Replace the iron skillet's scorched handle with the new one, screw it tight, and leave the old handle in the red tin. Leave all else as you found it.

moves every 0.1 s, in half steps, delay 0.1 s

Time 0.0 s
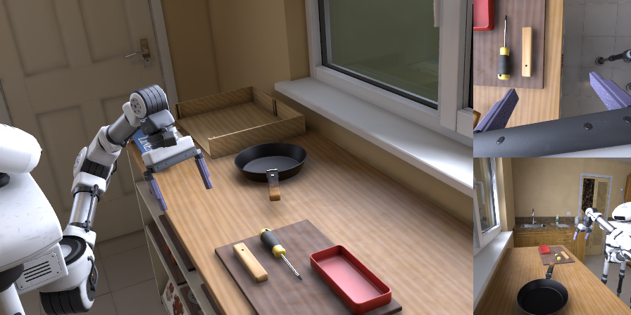C524 R457647526524593472419504442110e387646589

hold
R500498500
R500492500e500492500
R500482500e500482500
R500474500e500472500
R500466500e500466500
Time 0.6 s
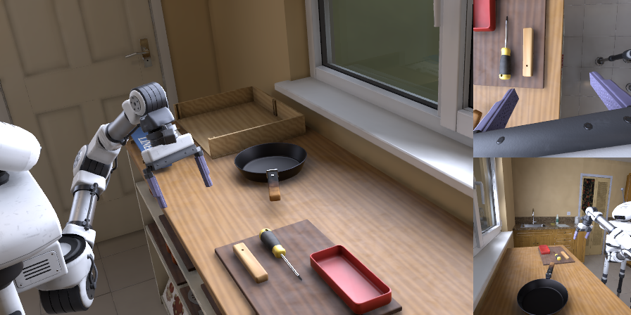C524 R457645526524593472419504442110e387644589

R500460500e500460500
R500452500e501454498
R500448500e502452496
R500454500e501456498
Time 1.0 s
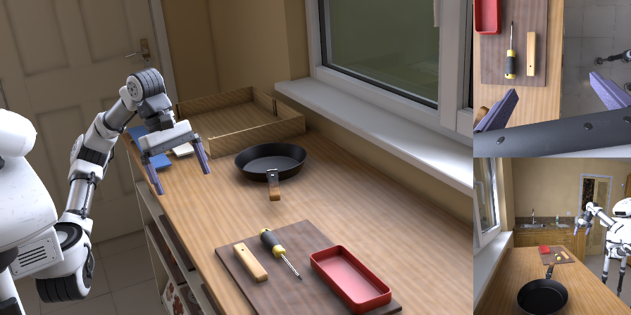C524 R457636526524593472419504442110e387636589

R500460500e500460500
R500462500e500460500
R500460500e500460500
R500460500e500460500
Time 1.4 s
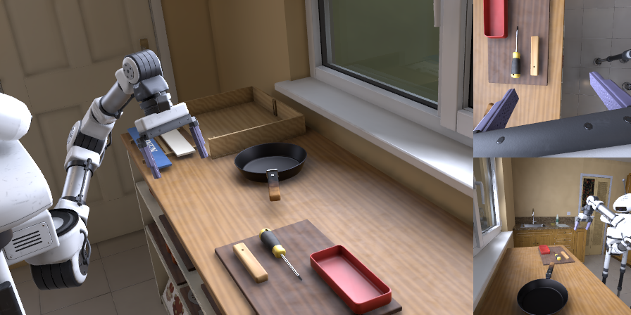C524 R457627526524593472419504442110e387626588

R500460500e500460500
R500460500e500460500
R500462500e500462500
R500462500e500462500
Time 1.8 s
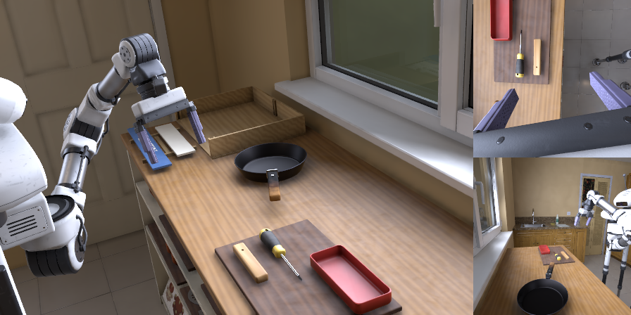C524 R457617526524593472419504442110e387617588

R500462500e500462500
R500462500e500462500
R500464500e500464500
R500464500e500464500
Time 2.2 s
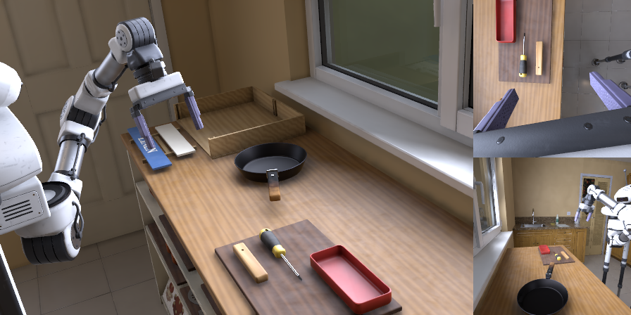C524 R457610526524593472419504442110e387609588

R500464500e500464500
R500464500e500464500
R500464500e500464500
R500464500e500464500
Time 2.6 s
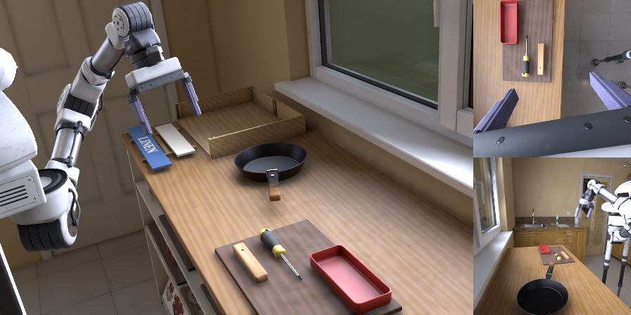C524 R457601526524593472419504442110e387601588

R500466500e499464502
R500462500e500462500
R500460500e500462500
R500462500e500462500
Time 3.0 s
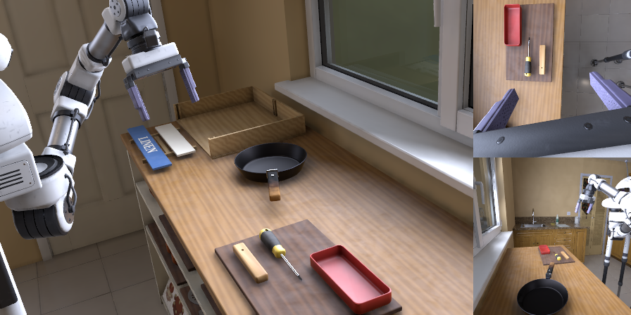C524 R457593526524593472419504442110e387593588

R500462500e500462500
R500464500e500464500
R500466500e500464500
R500466500e499464502
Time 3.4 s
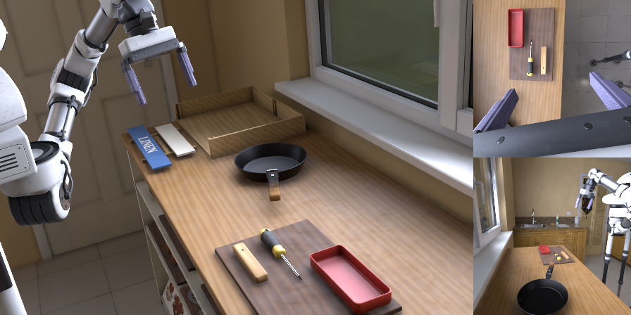C524 R457585526524593472419504442110e387585588

R500468500e498464504
R500476500e498470504
R500484500e499482502
hold
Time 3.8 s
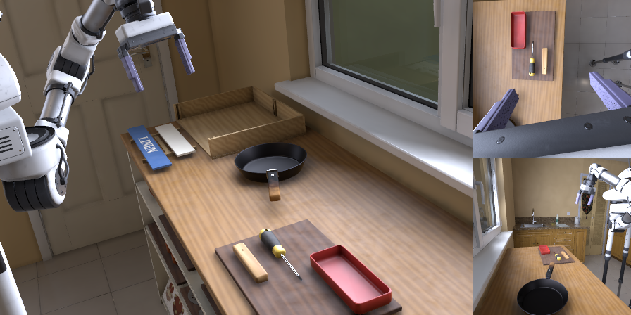C524 R457578526524593472419504442110e387577589

hold
hold
hold
B500499500
B501495500
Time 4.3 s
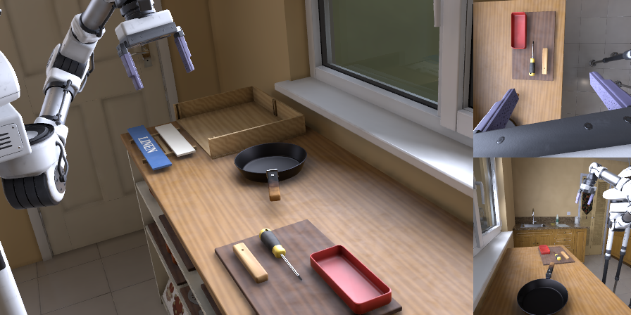C524 R457577526524593472419504442110e387576589

B502489500
B502483500
B503478500
B504473500
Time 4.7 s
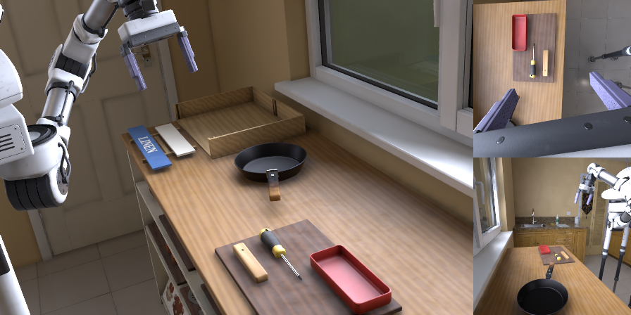C524 R459577523524593472419504442110e390576586

B505468500
B506465500
B506462500
B506460500
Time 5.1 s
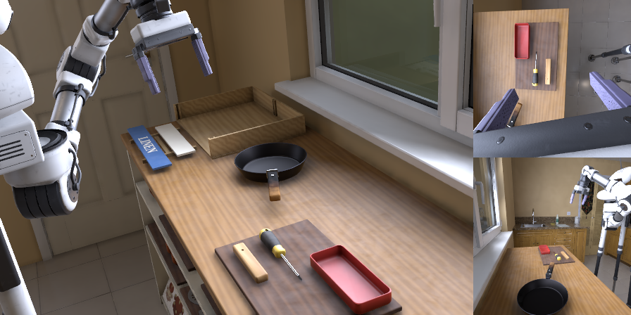C524 R469577512524593472419504442110e398576575

B506459500
B506459500
B506460500
B506461500
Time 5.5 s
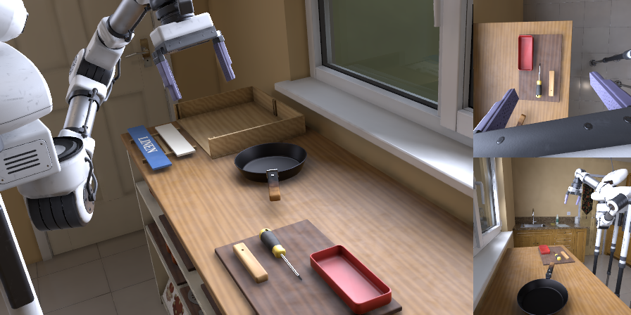C524 R480577498524593472419504442110e410576561

B506463500
B505467500
B504471500
B503476500
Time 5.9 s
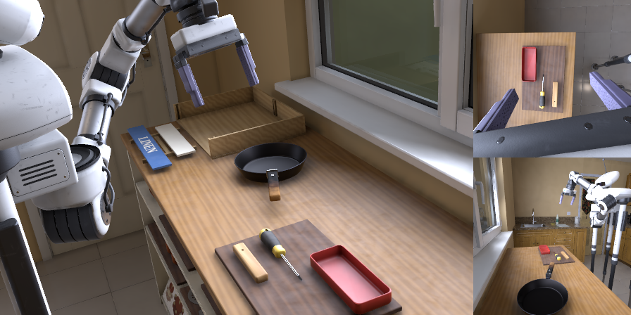C524 R491577485524593472419504442110e420576549

B503481500
B502486500
B501492500
hold
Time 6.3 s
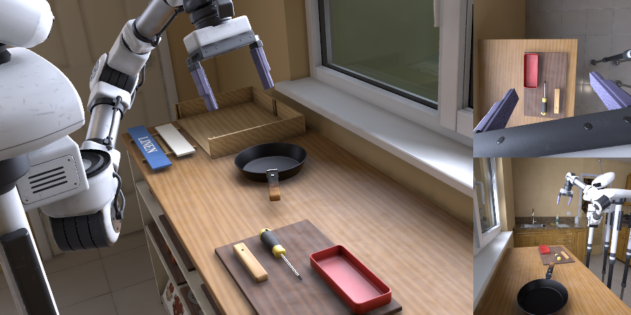C524 R497577478524593472419504442110e426576542

hold
hold
hold
hold
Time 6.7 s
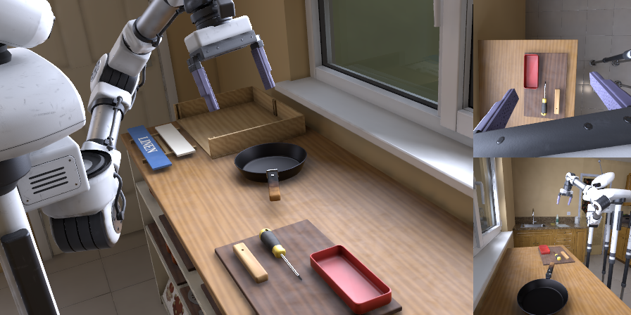C524 R497577478524593472419504442110e426576541

hold
hold
R501520514496502498500
R500540530492504498500
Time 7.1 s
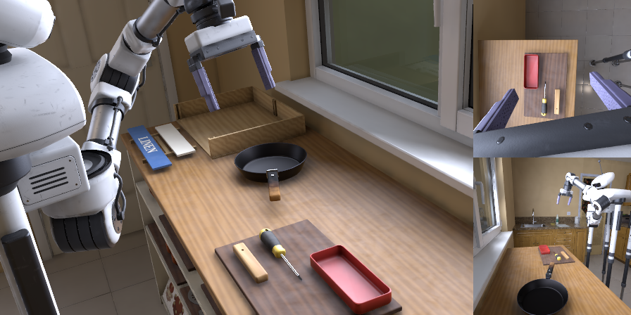C524 R497577478524593472418504442110e426576541

R499560547488504496500
R500574559487506495500
R500582564487508495500
R500584564487508495500
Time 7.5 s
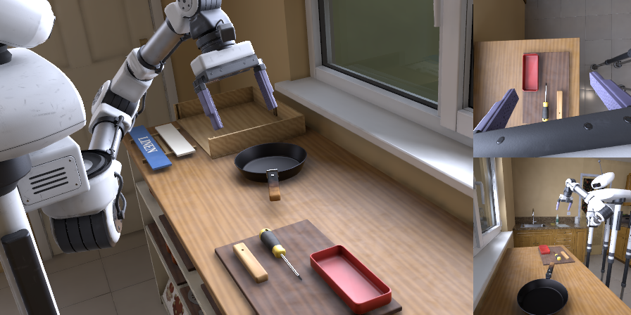C524 R497592489525589462416501446110e422593548

R501584564487506495500
R501584564485506494500
R499584565486506492500e450586496
R499584565488506493500e444566490
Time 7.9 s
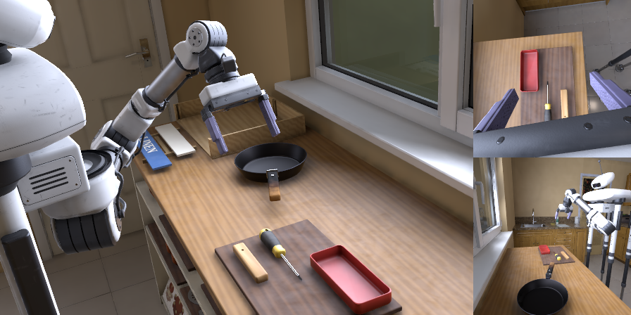C524 R497608501527584453414499450110e415618551

R500584564488506493500e459572487
R500586564485506494491e473584483
R501586562485506494500e471566482
R501588557488506493480e467548482
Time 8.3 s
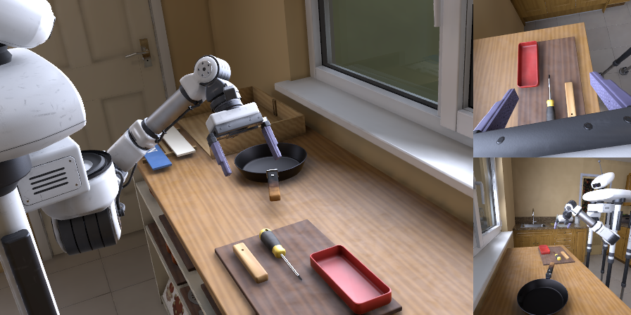C524 R497627515528577442411498454110e406635548

R500590555488506493500e476552480
R500592555486506492484
R499594552486504492500
R501594548488504493480e489536483
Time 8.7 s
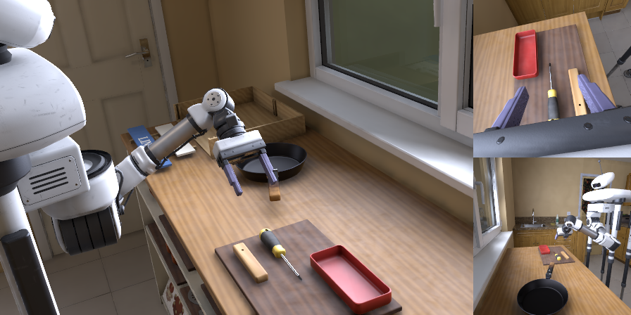C524 R497650528529566431409498460074e401647544

R500590541489506492500e492522489
R500584538489504492486
R500568530491502495500
R501548519495502497500
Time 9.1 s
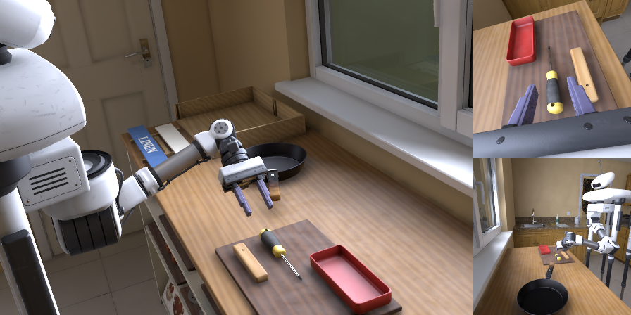C524 R497669537530557424407500463046e401656540

R500524509
R499506502500500500500
R500500500
hold
R503502499
R509514487500502500500
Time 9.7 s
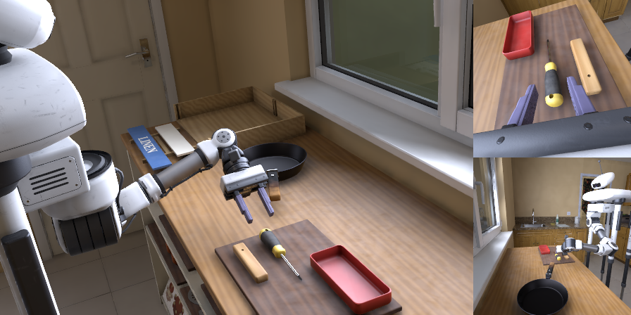C524 R497674539530556423407500464046e402659539

R516528475
R517538473500502500500
R514540478500502500500
R510538485500502500500
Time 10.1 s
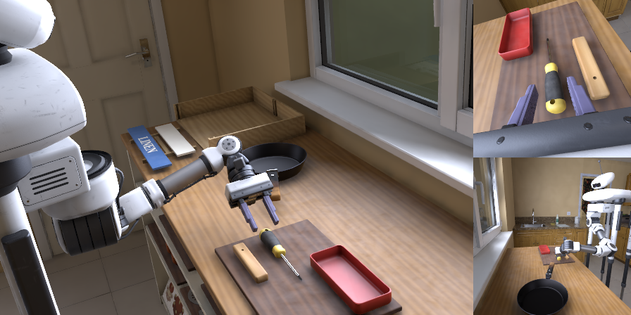C524 R499679534529556422406500465046e403662537

R506536489
R503532490
R502528492
R502516496
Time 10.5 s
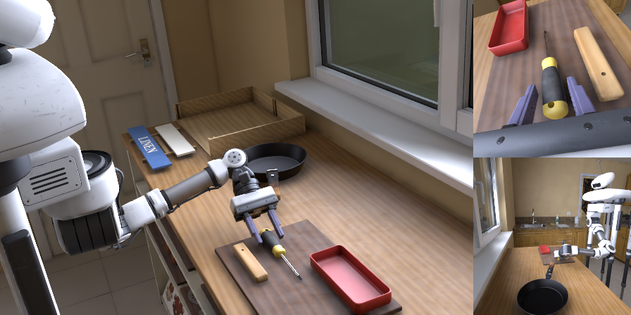C524 R501687531528556422406500466046e404665535

hold
R500504500
R500504500500500500497
hold
hold
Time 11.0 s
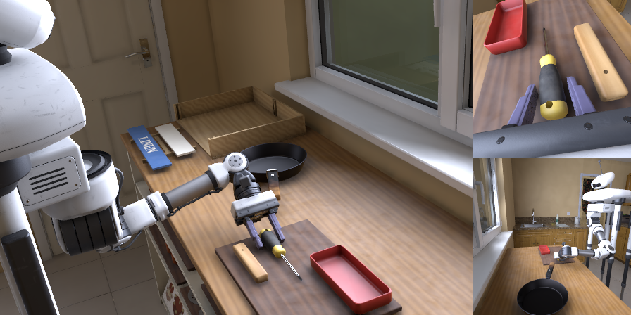C524 R501689531528556422406500466046e404666535

R500504500503500499497
hold
R500504500500500500497
R502504501500500500500
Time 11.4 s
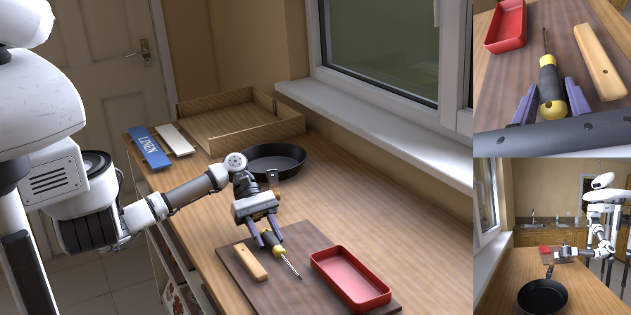C524 R501689531528556422406500466040e404666535

R502504501502500501497
hold
R500504500501500498497
hold
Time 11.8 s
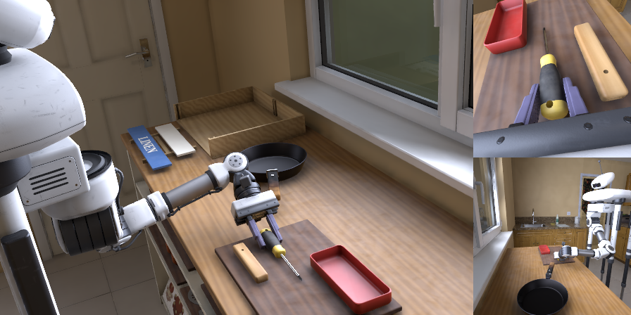C524 R501689531528556422406499466034e404666535

hold
R500504500502500501500
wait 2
R500482500508500502500
R499460502515500506500
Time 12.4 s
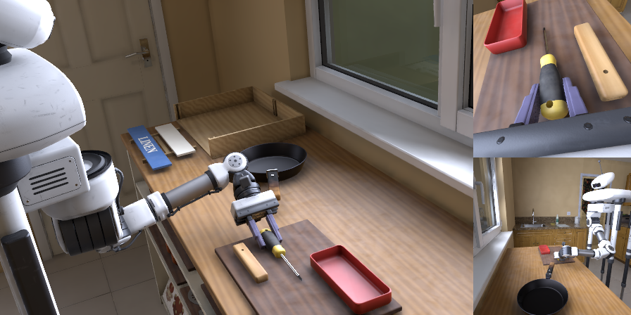C524 R501689531528556422406500466033e404666535

R499438506525500509500
R498428508533500511500
R496432512538500514500
R492442514540500515500
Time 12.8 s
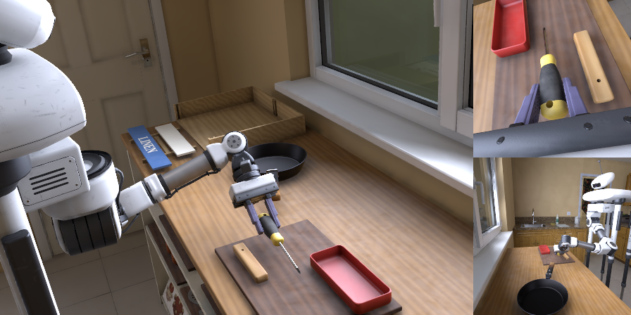C524 R501677532524571434406500466033e403656540

R492448514542500516500
R496450512542500516500
R499456506542500516500e513412523
R500464500542500516500e510394519
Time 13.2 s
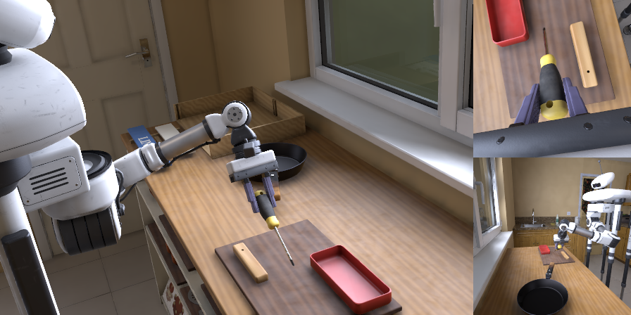C524 R500665536515590459406500466033e404638547

R500470496541500517500e519396515
R502472492542500516500e529412509
R506476489542500516500e538398502
R505476487542500516500e543392496
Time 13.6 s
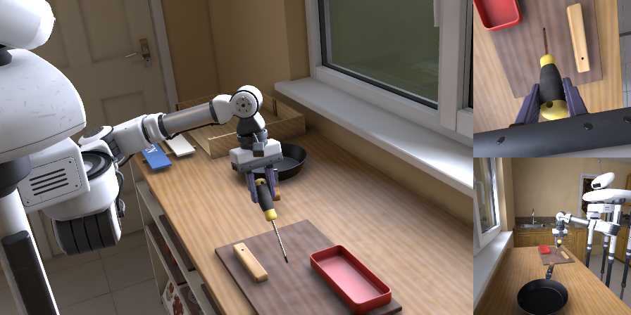C524 R500658535503600491406500466033e408617550

R504478484542500516500
R506478485542500516500
R506480485540500515500
R506480485537500516500
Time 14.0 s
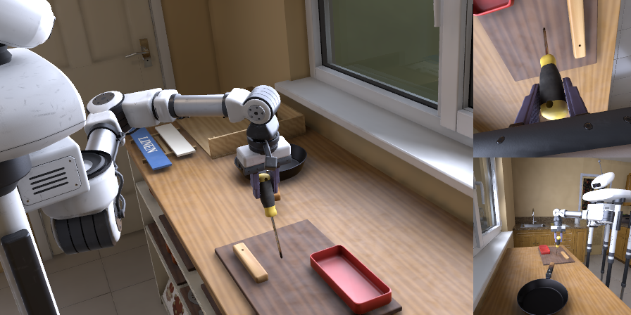C524 R501653533493598519406500466033e419597549

R505488487530500512500
R503498490523500508500
R500510496513500505500
R501518498502500501500
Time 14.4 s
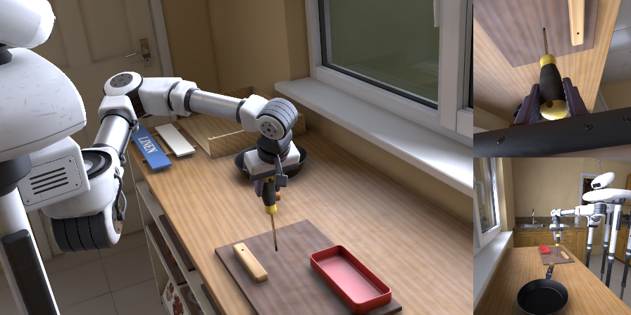C524 R502650530484589544406500466033e431588546

R501514498490500497500
R502518496477500492500
R502520496465500488500
R502522496456500485500
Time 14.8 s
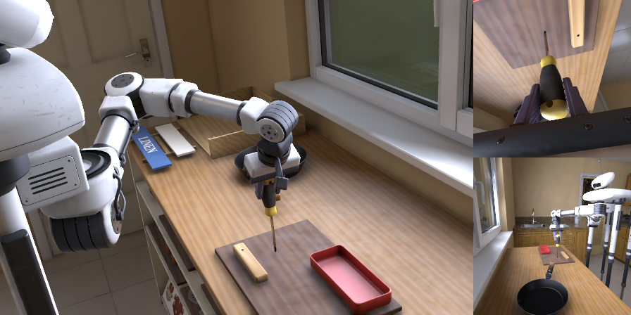C524 R502651529485590541406500466034e430590547

R503520495454502484500
R503520495457502483500
R503520495464500487500
R502518496473500490500
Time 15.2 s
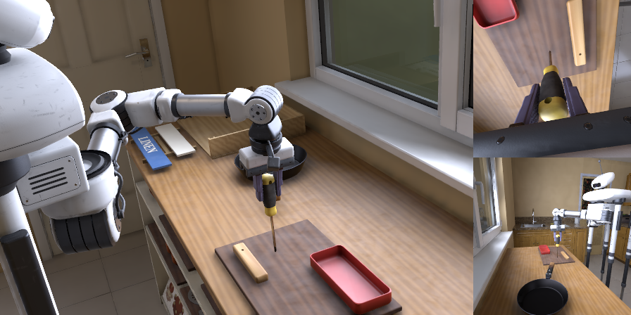C524 R502653528496599512406500466033e418600550

R502516496485500494500
hold
hold
hold
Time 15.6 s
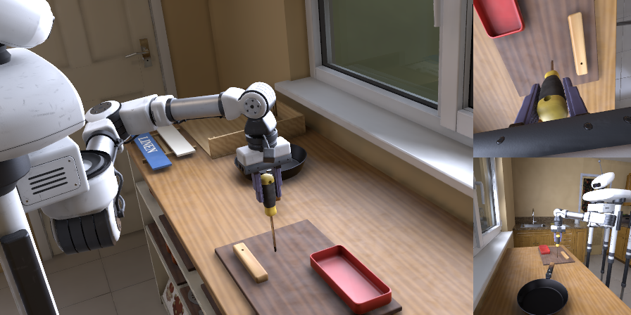C524 R502654527500600501406500466033e415605550

R502494513498508499490
R504472527498516499490
R506446544498524499490
R505430557498532499500e498454492
